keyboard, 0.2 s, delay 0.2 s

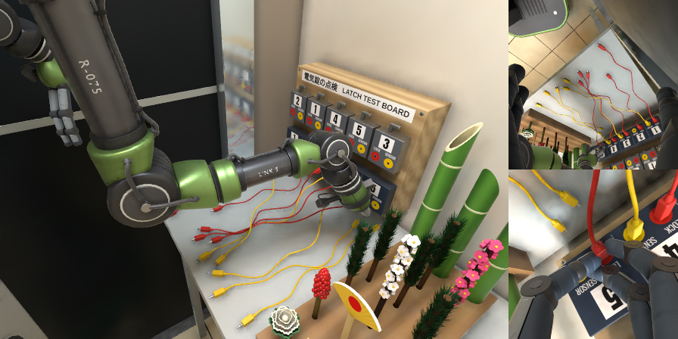R 271 472 555, 48 68 55, -29 -47 83, 0, tips 0 -1 143, 12 19 147, -12 -3 144. L -345 256 572, 21 97 9, 21 -14 97, 126, tips 0 75 145, 12 -74 147, -12 -74 147. Base. Camera 1370, 0 56 83, 100 0 0

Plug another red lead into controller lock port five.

R> d1 thumb 0 6 -6 index 0 -5 -2 middle 0 -5 -4 L> a1
